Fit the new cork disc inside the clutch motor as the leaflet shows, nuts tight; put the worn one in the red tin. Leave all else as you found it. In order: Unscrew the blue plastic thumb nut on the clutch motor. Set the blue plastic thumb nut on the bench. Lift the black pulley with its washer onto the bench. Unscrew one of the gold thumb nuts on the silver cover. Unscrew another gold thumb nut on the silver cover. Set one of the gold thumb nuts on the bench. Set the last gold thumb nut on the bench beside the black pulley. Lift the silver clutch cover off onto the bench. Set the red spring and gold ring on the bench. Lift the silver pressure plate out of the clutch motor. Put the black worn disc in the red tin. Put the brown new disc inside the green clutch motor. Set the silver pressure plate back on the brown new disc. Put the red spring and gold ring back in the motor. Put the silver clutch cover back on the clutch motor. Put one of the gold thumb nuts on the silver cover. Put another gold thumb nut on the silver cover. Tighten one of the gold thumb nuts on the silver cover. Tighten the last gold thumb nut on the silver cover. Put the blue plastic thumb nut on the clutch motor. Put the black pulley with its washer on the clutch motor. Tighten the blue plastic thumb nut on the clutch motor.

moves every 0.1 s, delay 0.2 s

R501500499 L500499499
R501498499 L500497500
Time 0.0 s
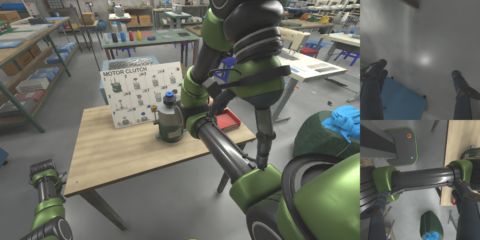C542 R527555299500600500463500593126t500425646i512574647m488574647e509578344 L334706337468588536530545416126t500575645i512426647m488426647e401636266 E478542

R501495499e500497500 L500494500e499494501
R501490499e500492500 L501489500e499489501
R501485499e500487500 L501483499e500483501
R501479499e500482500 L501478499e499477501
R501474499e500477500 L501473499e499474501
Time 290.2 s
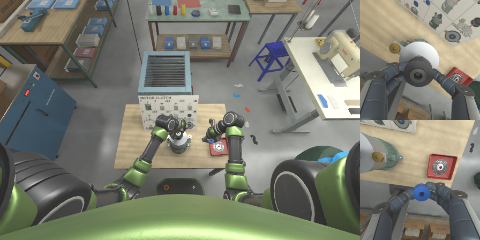C563 R544705318500600500597500524022t500482645i512519646m488523647e552653237 L496710332500600500587500549041t500528645i512470646m488470646e443654245 E500563

L500507499
L500506499
L500506499
L500506499
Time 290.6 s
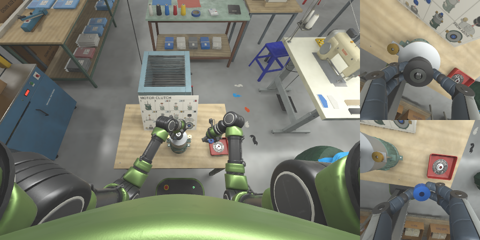C563 R544705319500600500597500524022t500482645i512519646m488523647e552653237 L496713332500600500587500549041t500528645i512470646m488470646e443654245 E500563

hold
hold
hold
L500501499500501500500t500490498i500511498m500511498
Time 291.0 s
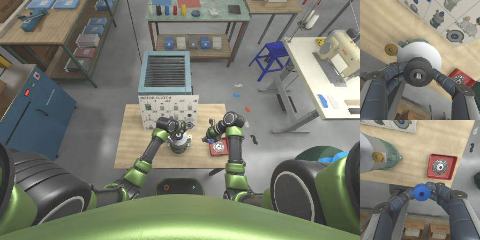C563 R544705319500600500597500524022t500482645i512519646m488523647e552653237 L496715332500600500587500549041t500528645i512470646m488470646e443654245 E500563

Lt500499500i500501500m500501500
Lt500501500i500499500m500499500
Lt500502500i500497500m500497500
Lt500503500i500496500m500496500
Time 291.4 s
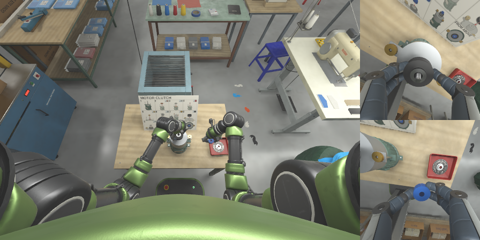C563 R544705319500600500597500524022t500482645i512519646m488523647e552653237 L496715332500600500587500549044t500530645i512470646m488469646e443654246 E500563

L499500499t500507500i500493500m500493500
Lt500510500i500490500m500490500
Lt500508500i500493500m500493500
Lt500504500i500497500m500498500
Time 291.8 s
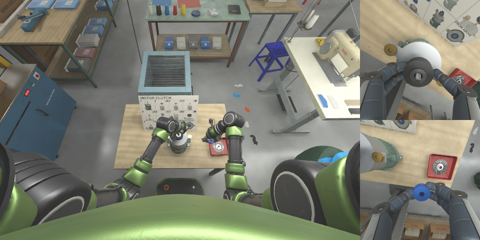C563 R544705319500600500597500524022t500482645i512519646m488523647e552653237 L496715332500600500587500549054t500535645i512464646m488464646e443654246 E500563

L500497499
Rt500518493i500483493 L500486499
R497499500 L500472499t500505500i500496500m500496500
R485498503500499500500 L499454499500499500500t500513500i500488500m500488500
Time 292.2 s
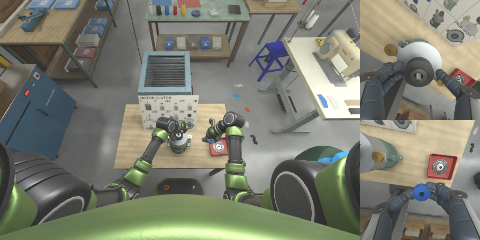C563 R544705319500600500597500524022t500482645i512519646m488523647e552653237 L496715332500600500587500549065t500541645i512460646m488459646e443654246 E500563

R469496506500498500500 L495444498i500488500m500488500
R452494510500497500500 L478452494t500508500
R440492513500496500500 L458469489
R433491515501496500500 L441488484
